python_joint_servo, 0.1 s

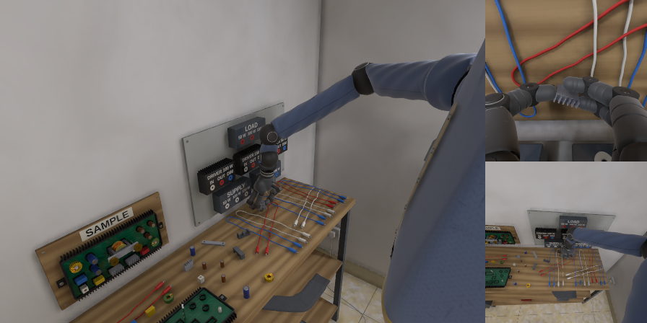R joints 85 49 -113 97 -58 -16 55, 783 -362 26, 18 -4 -98, 14 99 -1, 18, tips 0 -25 159, 15 4 159, -15 27 160. Torso joints 839. Base. Camera 113 538 750, 60 -70 -40, -77 -63 -6
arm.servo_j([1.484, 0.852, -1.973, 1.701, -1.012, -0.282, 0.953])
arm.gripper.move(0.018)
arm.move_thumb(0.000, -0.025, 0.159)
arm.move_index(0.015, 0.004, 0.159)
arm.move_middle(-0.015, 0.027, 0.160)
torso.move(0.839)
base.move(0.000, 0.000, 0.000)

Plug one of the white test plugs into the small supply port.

arm.servo_j([1.504, 0.869, -1.960, 1.767, -1.054, -0.294, 0.999])
arm.gripper.move(0.003)
arm.move_thumb(0.000, -0.021, 0.157)
arm.move_index(0.015, 0.005, 0.159)
arm.move_middle(-0.015, 0.022, 0.159)
